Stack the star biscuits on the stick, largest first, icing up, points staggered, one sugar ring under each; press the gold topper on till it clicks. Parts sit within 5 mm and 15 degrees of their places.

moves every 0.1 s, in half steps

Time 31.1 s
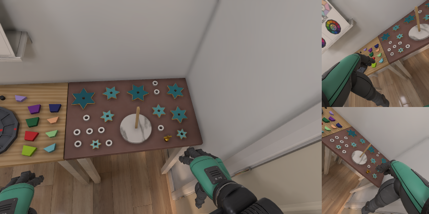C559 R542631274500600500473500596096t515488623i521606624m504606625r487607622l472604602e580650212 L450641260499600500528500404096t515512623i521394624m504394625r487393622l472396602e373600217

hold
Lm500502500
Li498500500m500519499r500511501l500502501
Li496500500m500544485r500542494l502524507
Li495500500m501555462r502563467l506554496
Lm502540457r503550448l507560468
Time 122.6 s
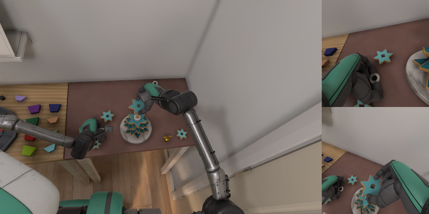C559 R507657342460591493481500598027t516516624i515572625m506545564r490543557l478541552e567648254 L469714338534592518546500411012t517475606i518438606m507456571r490460564l479461558e382647313

R501530498t501513498 Lt501495499i501507499m500500497r500500497l501499497
R500548500 Li501508497m500500497r500500497
R500562500t501508499i501491498 Lm500500497r500500497l500500498
R500564500t500504500i500494499 Lm500500497r500499497l500500498
R500560500m500500501r500500501l501499501
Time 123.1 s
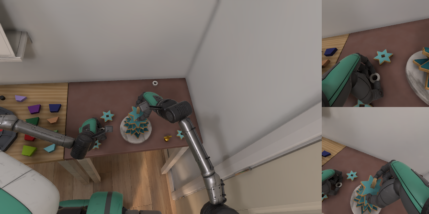C559 R507672342460591492481500598028t516516625i515572625m506545563r490543556l478542551e568654251 L469713338534592518546500411010t518473607i518438608m507456566r490459559l479460554e382646313

R500548500m500500502l501499502 Lm500500497r500499498l500499498
R498532499t501507499r500499502
R498514499t501506499i501495499m500500502
Lt499497497m500499499r499499499l500499499
Ri501494499
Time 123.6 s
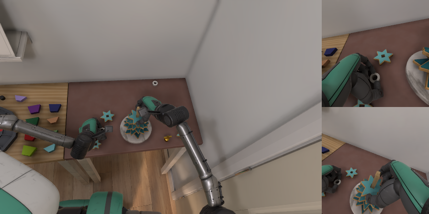C559 R507678342460591492481500598027t516516624i515572625m506545566r490542558l478541553e568657249 L469713338534592518546500411010t518473607i518438608m507456564r490459557l478459552e382646313

Rt500508499i500493499m500500499r500500499
Rt500506499i500494499 L500498500t499497498r500499499
Rt500502500i500498500m500500499 L503480499
R500496500t500499500i501500500m500500501r500500501 L506460501500504500500
R500494500t500498500i501501500 L519440504500512500500
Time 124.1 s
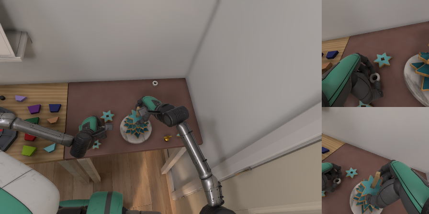C559 R507678342460591492481500598029t516515624i515573625m506545565r490542558l478541553e568657249 L470708338535592517544500410011t518472606i518438608m507455563r490457556l478459551e382644313

R498494499t500498500i500502500 L533428507500518500500
R498492499t500497500i500503500 L544418511500524500500
R504486500t500495500i500507500m500500501r500500501l500500501 L549414514501528498500
R523478504t500497500i500507500m500499504r500500502l500499503 L552412514499528497500
R548474509t499500500m500499505l500499504 L552412514499528497500
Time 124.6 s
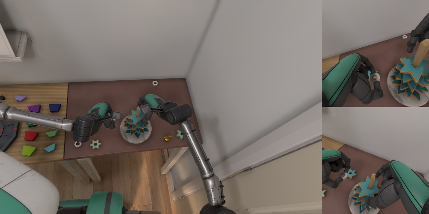C559 R510674343460591492481500598037t516510624i515580625m506544569r490542560l478540555e568656250 L483686341538592508522499402011t518472607i518438608m507455563r490457556l478459551e384636312

R578476517m500500505r500500502l500500503 L555412513501528498500t498498498i502509496
R595480520m500500504r500500502l500500502 L555412513502528497500
R585488516m500500503r500500502l500500502 L550416513500526496500
R560492511r500500502 L546424512499524497500
R529496505501500498500r500500502 L538438510501518498500e529472489
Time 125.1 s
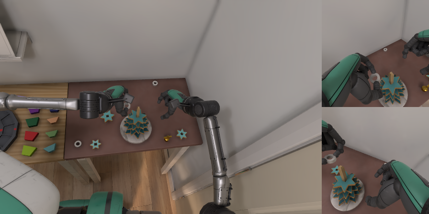C559 R530670347459591492481500598036t515511624i515581625m506544574r490542563l478540558e568657250 L497664344541591499498499400011t516473606i519438608m507455563r490457556l478459551e390630310

R509498501l501499501 L531454506501512498500e525470489
Rr500499501 L517476503e512482491
Rr500499501 L504492500e504494498
L500500500e498498499
Rr500499501
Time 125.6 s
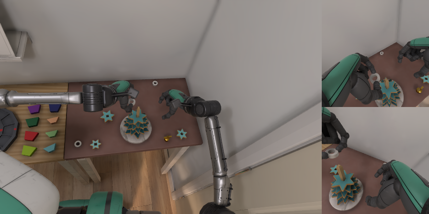C559 R530670347460591493480499598036t515511624i515581625m506544574r490541565l479539559e568657249 L500659345541591498495500400011t516473606i519438608m507455563r490457556l478459551e394625308

hold
R500496500t500498500i500503500 L501500498
R504484500498508499500t500496500i500505500 L512500495
R509470501499518497500t500496500 L524502491
R511456501500524496500 L527504490
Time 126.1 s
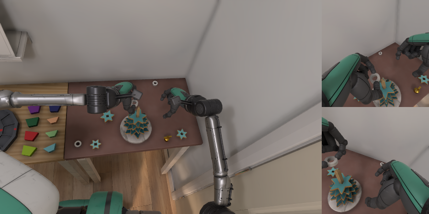C559 R531667347460592495487500599041t515508624i515586625m506544574r490540566l479539559e568656250 L503660344541591498495500400011t516473606i519438608m507455563r490457556l478459551e396625307

R508446502500528496500 L524508491
R505438503500534496500 L517508494
R498436503500538496500 L509506496
R479452504500534496500 L503508499
R460470505499530495500 L501512498
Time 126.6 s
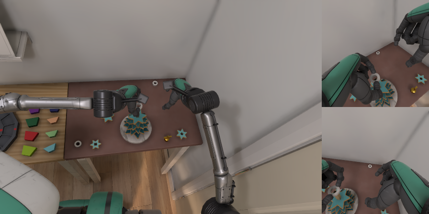C559 R531652349464593506517500599042t515507624i515586625m506544574r490540566l479539559e568651252 L507662343541591498495500400011t516473606i519438608m507455563r490457556l478459551e400626307

R456482505499526495500 L501520498
R461488503499522497500 L500528500
R469490501499516497500 L500540500
R478492501500512500500 L500552500
R488496500500506500500 L500556500
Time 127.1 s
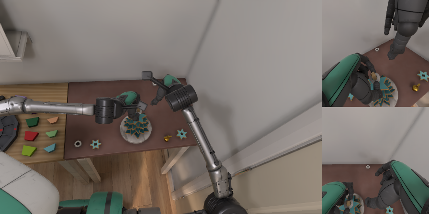C559 R522649350468594512535500594042t515507624i515586625m506544574r490540566l479539559e567643255 L507671343541591498495500400011t516473606i519438608m507455563r490457556l478459551e400630308

L500552500
L500540500
R500498500 L498528499t500497499i501509495e499522506
L499514497e501520505
L500504500
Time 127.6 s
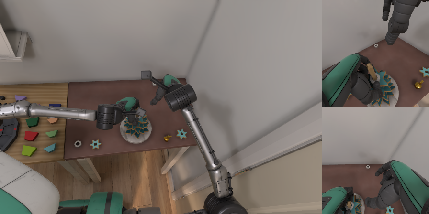C559 R521649350468594512536500593042t515507624i515586625m506544574r490540566l479539559e567642255 L507681342541591498495500400011t517473607i518438608m507455563r490457556l478459551e399635310

hold
hold
L500498500t500498499i502507496
L500496500t500499500i501502499
L500496500t500501500i500499500
L500494500t500502500i499499500
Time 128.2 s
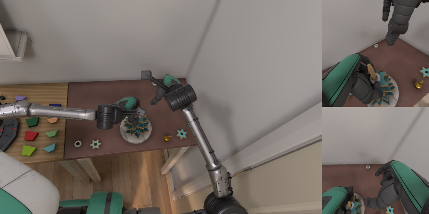C559 R521649350468594512536500593042t515507624i515586625m506544574r490540566l479539559e567642255 L507680343541591498495500400011t517473608i519438608m507455563r490457556l478459551e399635310

L500490500t499502500i499498500
R499502502 L496486500t499503500i499498500
R489512515500504500500 L477480500t499506500i499493500m500500502r500501501l500501501
R479524532498506499500 L453476501500502500500t499509500i499489499m500501506r500503503l500501504
R464538555498510499500e486464540 L421488496500514500500t500505499m500502507r500502506l500501503
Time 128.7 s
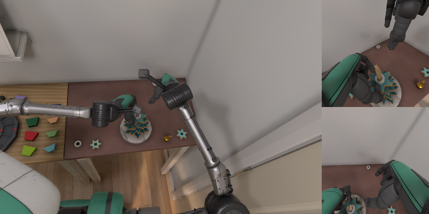C559 R520651353469594512538501593042t515507624i515586625m506544574r490540566l479539559e566640257 L502676343541591498494500400023t516481608i517430608m507456566r490459557l478460553e394633310

R452550572501512498500e479456553 L399508491502526501500t500501499m500501507l501501506
R442564577501514498500 L386526486502536501500m500500505r500500503l501501504
R439570571501516498500 L386538478500542500500r500500502l501501504
R431580548501516498500 L391550470499544502500r500500502
R425586522501514498500 L397558462501544503500m500500501r500500502
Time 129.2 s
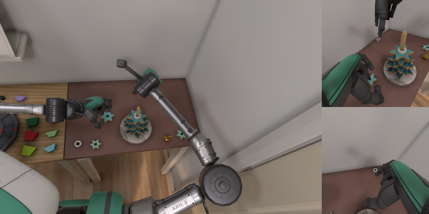C559 R507666370472595515548501588042t515507624i515586625m506544574r490540566l479539559e557627273 L476682338539591487467501405026t516482607i516425607m507457573r490460563l479461559e360640308

R424588491500514500500 L409568453501544503500r500500502
R425586466498516499500 L419576444499544502500r500500502e414538458
R428582449499516497500 L429576443499542502500
R429580443499516497500 L438572448499538502500
R433576443500514500500e460500551 L454560460500528500500
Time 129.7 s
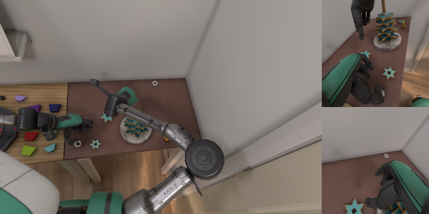C559 R487689364476595518560500580042t515507624i515586625m506544574r490540566l479539559e548623286 L454701325530592474434500425026t516482607i516425607m507457574r490460566l479461560e338650297

R440572447498514499500e459506552 L471544474500518500500
R454556460498510499500 L487524486
R469542473
R486520488499502502500
R498506496
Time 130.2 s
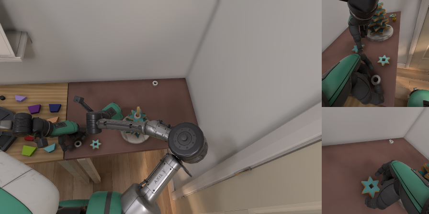C559 R474705354478596519567500575042t515507624i515586625m506544574r490540566l479539559e539625296 L448709320527592471426500432026t516482607i516425607m507457574r490460566l479461560e335653295

hold
R500500500
R500502500t500504500i500497500 L500502500t501497499i500503500
R499512502t500509500i500492500 L499518502500502500500t502491499i501508500
R499522506501502498500t500512500i500488500 L501534503t501488500i501512501
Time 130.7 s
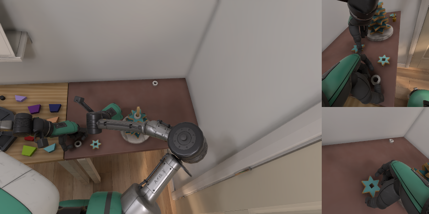C559 R474706354478596519567500574037t515511624i515583625m506544574r490540566l479539559e539625296 L448710320526592471426500433021t517479606i517428607m507457574r490460566l479461560e335654295

R500518504t500511500i500488500 L501528503t501491500i501511500
R499508502t500509500i500493500 L501512503i500505500
Rt500509500i500495500 Lt499505500i500501499
Rt500502499i500496499 Lt499503499i501503498m500500499r500499499l500500499
Rt501507498i501491498m500500498r500500498l500500499 L499502502499500502500t500499498i501506497m500500497r500500497l501500497
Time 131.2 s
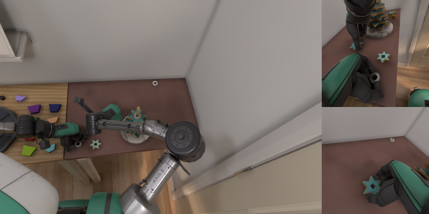C559 R474707354478596520567500574025t515517625i515572625m506544574r490540566l479539559e538626297 L448714320526592471426500433013t517474606i518436607m507457574r490460566l479461559e336655295

Rt501512497i502487497m500500497r500500497l501500497 Lt500496498
Rt501514498m500500497r500500497 L500500500t500495499i500505499m500500497r500500497l501500497
Rm500500497r500500497l501501497 Lt500495499i501506499m500500497r500500497l501500497
Rm500500497r500500497 Lm500500497r500500497
Rm500500497r500500497l500500498 Lt500496498i501507497m500500497r500500497l500500498
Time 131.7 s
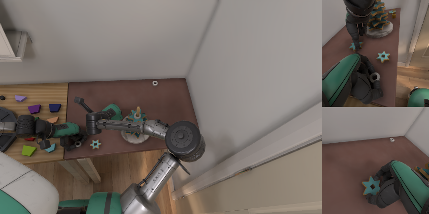C559 R474708355478596520567500574024t515517624i516568625m507544569r490540561l479540555e538626298 L448714320526592471426500433010t518472606i518437608m507457569r490460561l480461555e336655295

R502504501m500500497r500500497l500500498 Li501508497m500500497r500499497l500500498
R500486500500498500500 Lm500500497l500499498
R497466501500494500500m500500497r500501498l500501498 L500500500m500500497r500499498
R495446501501484498500i500492499m500500497r500501498l500501498
R493436500503476499500t501507499i500495499
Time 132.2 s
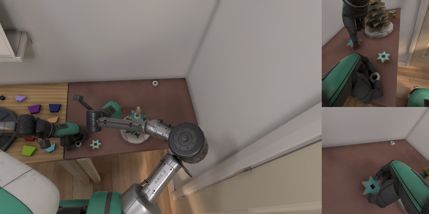C559 R473702355478596518563500578023t515519624i516569625m507544565r490541558l479541552e540623295 L448714320526592471426500433009t518471607i518437608m507457564r491459557l479460552e336655295

R492428502502468501500t501505500i500496500m500501499r499502499 Lm500499499r499499499l500499499
R491422504501462503500i501494499m500501501r499502500l500500501 L501500498
R488414505501458503500t500505500r500501501
R488412505501456503500m500500502 L501498498m500499499r500499499l500499499
R488410505501454503500 L503486499
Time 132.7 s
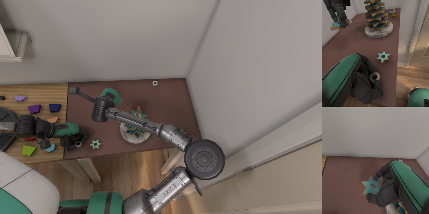C559 R470680355471595510533500594024t515518625i515570625m507545565r490542558l478541553e548620283 L448714320526592471426500433010t518471607i518437608m507455563r490458556l478459551e336655295

R493410505501454503500e523508472 L507472504500498500500
R505416503501454503500e525514473 L518458508500494500500
R523424500499454502500t500508499e527522474 L531452515500492500500
R540434498501454503500t500506499i500495499m500500499 L545448521500488500500
R558448496501456503500t500507499i500494499 L556444527500484500500
